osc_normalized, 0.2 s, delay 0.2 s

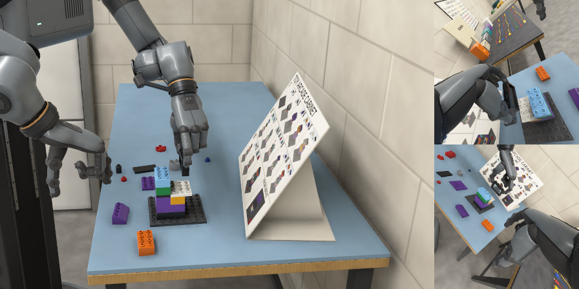R 418 -328 193, 0 0 -100, 64 76 0, 52, tips 17 0 124, 28 93 125, 6 44 75, -13 40 67. L 490 -67 153, 1 0 -100, -72 69 0, 37, tips 16 -10 118, 27 -82 117, 6 -45 64, -14 -43 56. Base. Camera 954 -977 617, -36 85 -39, 92 40 2

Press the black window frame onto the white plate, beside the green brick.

[0.000, 0.000, 0.000, 0.000, 0.000, 0.000, -0.10, 0.000, 0.000, 0.000, 0.000, 0.000, 0.000, 0.000, 0.000, 0.000, 0.000, 0.000, 0.000, -0.039, 0.007, -0.014, 0.005, -0.001, 0.001, 0.54, 0.000, 0.000, 0.000, 0.000, 0.000, 0.000, 0.000, 0.000, 0.000, 0.000, 0.000, 0.000, 0.000, 0.000, 0.000]
